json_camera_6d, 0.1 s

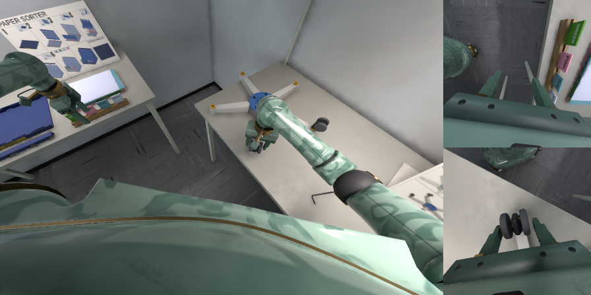R 144 -11 618, -1 47 88, -96 -24 12, 62. L -573 -137 622, 1 45 89, -42 -81 42, 62. Base. Camera 617, 0 -46 -89
{"right": {"position": [0.144, -0.011, 0.618], "rotation": [-0.273, 0.850, -0.452, -0.962, -0.244, 0.122], "gripper": 0.062}, "left": {"position": [-0.573, -0.137, 0.622], "rotation": [-0.909, 0.377, -0.176, -0.416, -0.809, 0.416], "gripper": 0.062}, "base": [0.000, 0.000, 0.000]}

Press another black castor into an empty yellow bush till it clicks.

{"right": {"position": [0.145, -0.011, 0.618], "rotation": [-0.273, 0.849, -0.452, -0.962, -0.243, 0.123], "gripper": 0.062}, "left": {"position": [-0.573, -0.137, 0.623], "rotation": [-0.909, 0.377, -0.177, -0.416, -0.809, 0.416], "gripper": 0.062}, "base": [0.000, 0.000, 0.000]}
